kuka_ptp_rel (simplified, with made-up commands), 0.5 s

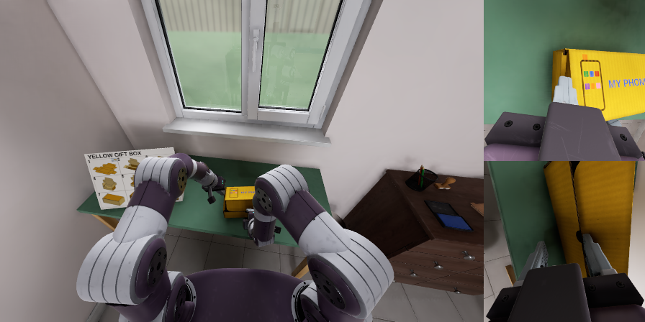R joints -35 16 52 115 18 -44 -78, 388 -22 802, 63 17 -75, 76 3 65, 60. L joints -1 11 57 74 38 28 -32, 500 115 848, 24 -30 -93, -5 -96 29, 0. Torso joints 642. Base. Camera 26 4 1522, 72 2 -69, 3 -100 0

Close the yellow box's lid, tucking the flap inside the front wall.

R: PTP_REL {A1 0.00, A2 0.12, A3 0.00, A4 -0.12, A5 0.00, A6 0.02, A7 -0.01}
R: GRIP(59.8)
L: PTP_REL {A1 -9.11, A2 -0.98, A3 -7.72, A4 5.31, A5 -11.05, A6 3.84, A7 21.36}
